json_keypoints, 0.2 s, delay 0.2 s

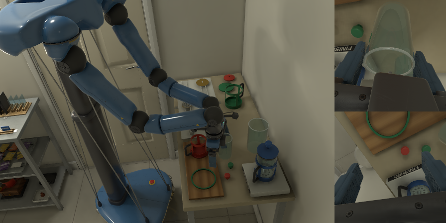R 607 -197 193, 0 0 -100, 0 100 0, 94. L 631 -13 105, 29 -2 -96, 5 100 0, 77. Base. Camera 741 -1016 1136, -28 72 -63, 96 26 -12
{"right": {"points": [607.3, -196.5, 312.5, 607.2, -253.5, 192.5, 607.2, -139.5, 192.5]}, "left": {"points": [596.0, -10.9, 219.7, 633.7, 35.5, 104.9, 628.6, -61.4, 105.1]}, "base": [0.0, 0.0, 0.000]}

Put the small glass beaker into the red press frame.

{"right": {"points": [607.3, -196.3, 312.5, 607.3, -253.3, 192.6, 607.3, -139.3, 192.5]}, "left": {"points": [596.8, -10.9, 221.6, 634.1, 27.7, 106.8, 629.9, -53.8, 107.0]}, "base": [0.1, 0.0, 0.000]}
